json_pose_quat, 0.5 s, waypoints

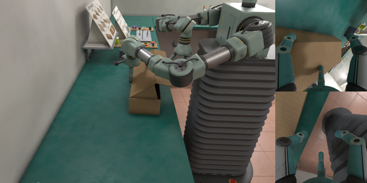R 311 9 940, 2 0 -100, -100 1 -2, 85, tips 0 -50 147, 43 25 146, -44 25 147. L 576 6 935, -1 -64 -76, 79 -47 39, 142, tips 0 81 146, 70 -41 147, -70 -40 147. Base. Camera 517 1128 1436, 2 -86 -50, -100 -4 2
{"right": {"position": [0.311, 0.009, 0.940], "rotation": [0.007, -0.704, 0.710, -0.006], "gripper": 0.085, "thumb": [0.000, -0.050, 0.147], "index": [0.043, 0.025, 0.146], "middle": [-0.044, 0.025, 0.147]}, "left": {"position": [0.576, 0.006, 0.935], "rotation": [0.307, 0.844, 0.413, -0.153], "gripper": 0.142, "thumb": [0.000, 0.081, 0.146], "index": [0.070, -0.041, 0.147], "middle": [-0.070, -0.040, 0.147]}, "base": [0.000, 0.000, 0.000]}

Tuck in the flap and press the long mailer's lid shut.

{"right": {"position": [0.327, 0.009, 0.924], "rotation": [0.019, -0.704, 0.710, -0.016], "thumb": [0.000, -0.051, 0.147], "index": [0.043, 0.025, 0.147]}, "left": {"position": [0.575, 0.007, 0.935], "rotation": [0.309, 0.843, 0.413, -0.152], "middle": [-0.070, -0.041, 0.147]}}
